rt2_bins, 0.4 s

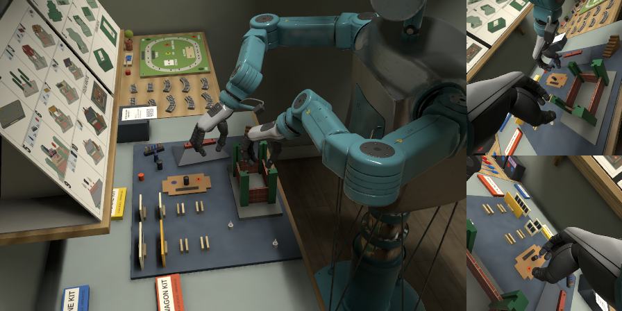R 537 -78 132, 5 1 -100, 96 27 5, 30, tips 15 25 124, 21 70 125, 4 69 125. L 425 65 183, 6 -3 -100, -86 50 -7, 25, tips 15 -27 124, 22 -67 125, 5 -67 126. Base. Camera 634 1006 915, -12 -79 -60, -99 15 -1

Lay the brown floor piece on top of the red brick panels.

0 129 128 127 128 128 127 176 128 128 128 128 128 128 128 128 128 146 173 131 128 130 67 188 128 128 128 128 128 128 128 128 128 128 128 128
